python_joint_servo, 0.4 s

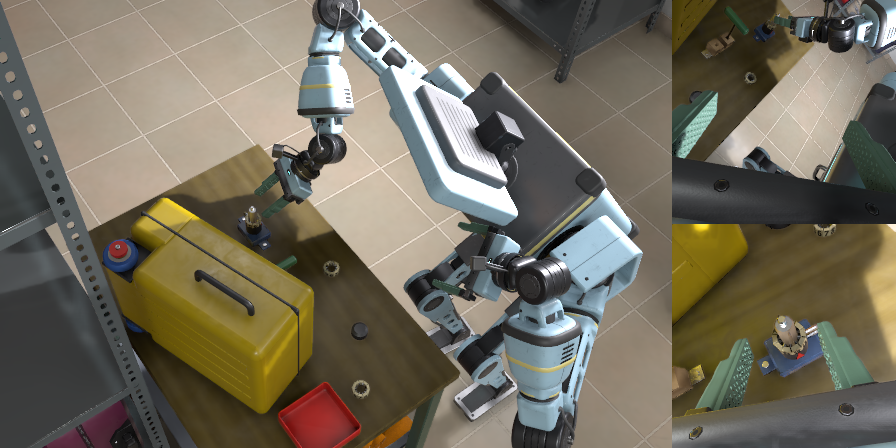R joints 8 130 9 141 34 -55 -63, 502 -349 117, 72 -17 -68, -24 -97 -1, 57. L joints 110 37 -13 136 -70 92 53, 342 116 376, 20 -81 -55, -77 -47 42, 110. Torso joints 248. Base. Camera 1002 672 1630, -33 -48 -82, -85 53 4
right.servo_j([0.141, 2.263, 0.164, 2.464, 0.594, -0.952, -1.092])
right.gripper.move(0.057)
left.servo_j([1.915, 0.650, -0.225, 2.377, -1.228, 1.598, 0.931])
left.gripper.move(0.110)
torso.move(0.248)
base.move(0.000, 0.000, 0.000)

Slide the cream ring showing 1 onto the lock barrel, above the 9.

right.servo_j([0.204, 2.240, 0.113, 2.463, 0.551, -0.897, -1.086])
left.servo_j([1.930, 0.648, -0.226, 2.371, -1.223, 1.601, 0.936])
torso.move(0.244)
